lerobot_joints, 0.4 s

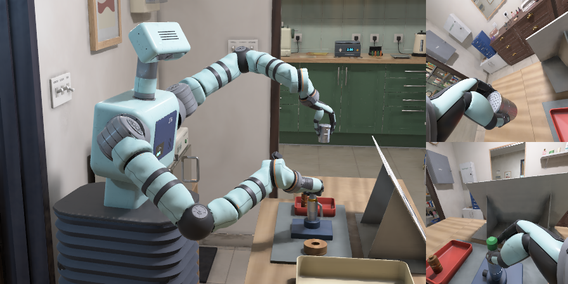R joints 54 31 -44 100 55 -55 92, 544 51 132, -3 77 -64, 100 8 5, 6, tips 13 27 104, 13 54 105, 6 37 53. L joints 116 80 -103 106 102 -94 120, 545 333 253, 0 0 -100, -76 -65 0, 27, tips 12 -20 104, 18 -61 105, 3 -59 105. Torso joints 236. Camera 726 -1706 729, -26 93 -24, 96 26 -1
{"right_j1.pos": 53.9, "right_j2.pos": 31.2, "right_j3.pos": -44.2, "right_j4.pos": 100.3, "right_j5.pos": 55.2, "right_j6.pos": -54.6, "right_j7.pos": 92.3, "right_grip.pos": 7, "right_thumb_x.pos": 12.8, "right_thumb_y.pos": 27.3, "right_thumb_z.pos": 104.0, "right_index_x.pos": 12.7, "right_index_y.pos": 53.7, "right_index_z.pos": 105.2, "right_middle_x.pos": 5.8, "right_middle_y.pos": 37.3, "right_middle_z.pos": 52.7, "left_j1.pos": 116.2, "left_j2.pos": 80.0, "left_j3.pos": -102.7, "left_j4.pos": 106.3, "left_j5.pos": 101.7, "left_j6.pos": -93.8, "left_j7.pos": 119.8, "left_grip.pos": 34, "left_thumb_x.pos": 12.1, "left_thumb_y.pos": -19.6, "left_thumb_z.pos": 104.4, "left_index_x.pos": 17.9, "left_index_y.pos": -60.5, "left_index_z.pos": 105.4, "left_middle_x.pos": 2.8, "left_middle_y.pos": -58.8, "left_middle_z.pos": 105.1, "t1.pos": 236.0}

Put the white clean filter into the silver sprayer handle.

{"right_j1.pos": 53.6, "right_j2.pos": 31.1, "right_j3.pos": -44.3, "right_j4.pos": 99.9, "right_j5.pos": 55.0, "right_j6.pos": -54.1, "right_j7.pos": 91.8, "right_grip.pos": 0, "right_thumb_x.pos": 14.7, "right_thumb_y.pos": 44.8, "right_thumb_z.pos": 97.3, "right_index_x.pos": 15.7, "right_index_y.pos": 35.8, "right_index_z.pos": 98.9, "right_middle_x.pos": 5.8, "right_middle_y.pos": 37.4, "right_middle_z.pos": 52.6, "left_j1.pos": 116.2, "left_j2.pos": 80.0, "left_j3.pos": -102.7, "left_j4.pos": 106.2, "left_j5.pos": 101.7, "left_j6.pos": -93.7, "left_j7.pos": 119.8, "left_grip.pos": 16, "left_thumb_x.pos": 14.1, "left_thumb_y.pos": -43.6, "left_thumb_z.pos": 96.4, "left_index_x.pos": 16.7, "left_index_y.pos": -44.1, "left_index_z.pos": 101.2, "left_middle_x.pos": 3.3, "left_middle_y.pos": -50.3, "left_middle_z.pos": 102.3, "t1.pos": 236.0}
